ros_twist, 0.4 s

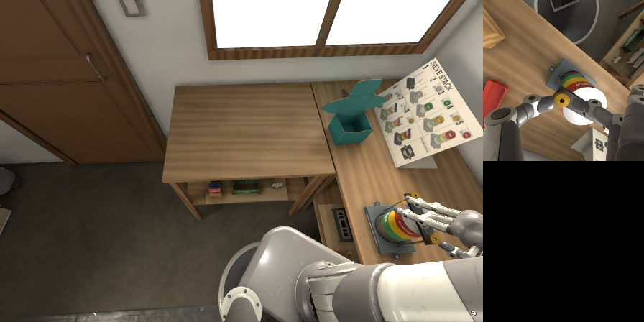R 378 -258 207, 4 8 -100, 40 91 9, 27, tips 0 -26 158, 30 122 160, 0 24 160, -30 120 161. Base. Camera -4 190 875, 41 24 -88, 51 -86 0

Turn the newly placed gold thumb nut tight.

twist: {linear: {x: 0.000, y: 0.000, z: -0.006}, angular: {x: 0.00, y: 0.00, z: 0.00}}
gripper: {position: 0.020}
thumb: {thumb_x: 0.000, thumb_y: -0.008, thumb_z: 0.000}
index: {index_x: 0.000, index_y: 0.000, index_z: 0.000}
middle: {middle_x: 0.000, middle_y: -0.013, middle_z: 0.000}
ring: {ring_x: 0.000, ring_y: 0.000, ring_z: 0.000}
cmd_vel: {linear: {x: 0.000, y: 0.000}, angular: {z: 0.000}}
